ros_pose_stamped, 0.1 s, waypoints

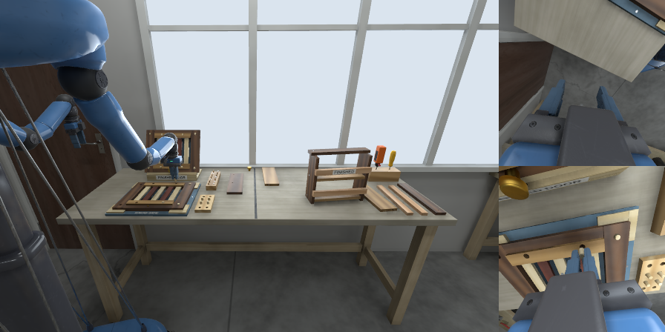R 567 -365 87, 0 0 -100, -23 -97 0, 10. L 672 113 291, 6 -1 -100, -100 -1 -6, 63. Base. Camera -696 -516 648, 90 -21 -38, -23 -97 0
right_pose: {position: {x: 0.5674, y: -0.3652, z: 0.0868}, orientation: {x: -0.993, y: 0.117, z: 0.001, w: 0.000}}
right_gripper: {position: 0.0105}
left_pose: {position: {x: 0.6715, y: 0.1134, z: 0.2905}, orientation: {x: -0.709, y: 0.705, z: -0.024, w: 0.016}}
left_gripper: {position: 0.0626}
base: {forward: 0.0000, left: 0.0000, turn_left: 0.000}

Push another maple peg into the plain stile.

right_pose: {position: {x: 0.5671, y: -0.3654, z: 0.0846}, orientation: {x: -0.993, y: 0.116, z: 0.000, w: -0.002}}
right_gripper: {position: 0.0005}
left_pose: {position: {x: 0.6712, y: 0.1131, z: 0.2908}, orientation: {x: -0.708, y: 0.705, z: -0.021, w: 0.020}}
base: {forward: 0.0002, left: -0.0001, turn_left: 0.000}
